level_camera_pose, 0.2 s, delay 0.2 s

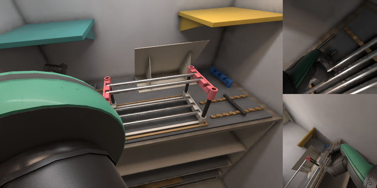R 392 369 35, -56 0 83, 83 0 56, 27, tips 15 26 124, 24 68 126, 6 68 126, -10 40 66, -21 40 59. L -402 468 495, 39 92 7, 91 -39 15, 20, tips 15 -30 124, 23 -64 125, 6 -66 125, -10 -40 66, -21 -39 59. Base. Head 52 37. Camera 512, -3 63 77, 100 5 0
R598592259444500583583500556027t500500500i500500500m500500500r500500500l500500500 L399617374539592507591461515020t500500500i500500500m500500500r500500500l500500500 B500500500 E500500

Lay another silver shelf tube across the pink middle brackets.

Rm501500500l499500499 L400620374539592507591461515017t500497500i501501500m500503500r500500501l500500501 E499500
